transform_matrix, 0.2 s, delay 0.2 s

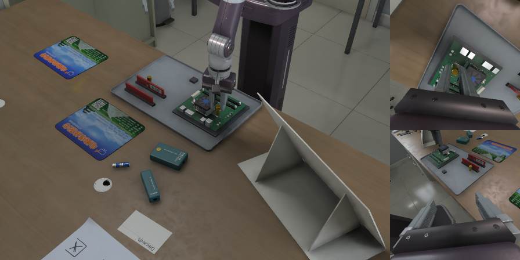R 275 -221 157, 40 70 -59, 88 -48 2, 94. L 460 267 78, 0 0 -100, 43 -90 0, 24. Base. Camera 1269 980 1002, -51 -51 -69, -71 70 0
right matrix: 0.268 0.877 0.399 0.275 0.524 -0.480 0.703 -0.221 0.808 0.020 -0.589 0.157; gripper: 0.094
left matrix: 0.903 0.430 0.002 0.460 0.430 -0.903 0.001 0.267 0.002 0.000 -1.000 0.078; gripper: 0.024
base: 0.000 0.000 0.000

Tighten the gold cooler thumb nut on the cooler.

right matrix: 0.267 0.877 0.399 0.275 0.524 -0.480 0.703 -0.222 0.809 0.021 -0.588 0.157
left matrix: 0.843 0.538 0.000 0.460 0.538 -0.843 0.002 0.267 0.001 -0.002 -1.000 0.079; gripper: 0.023
